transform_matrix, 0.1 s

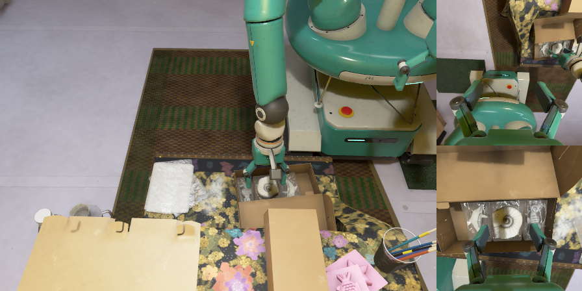R 484 -346 40, 18 2 -98, 15 -99 1, 78. L 470 -70 363, 0 0 -100, 0 -100 0, 96. Camera 996 -440 834, -62 -3 -78, -4 100 -1
right matrix: 0.972 0.150 0.183 0.484 0.148 -0.989 0.020 -0.346 0.184 0.007 -0.983 0.040; gripper: 0.078
left matrix: 1.000 -0.001 -0.002 0.470 -0.001 -1.000 0.001 -0.070 -0.002 -0.001 -1.000 0.363; gripper: 0.096

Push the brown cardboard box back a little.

right matrix: 0.987 0.151 0.049 0.475 0.151 -0.989 0.003 -0.347 0.049 0.005 -0.999 0.038
left matrix: 1.000 -0.001 -0.001 0.470 -0.001 -1.000 0.000 -0.070 -0.001 0.000 -1.000 0.363
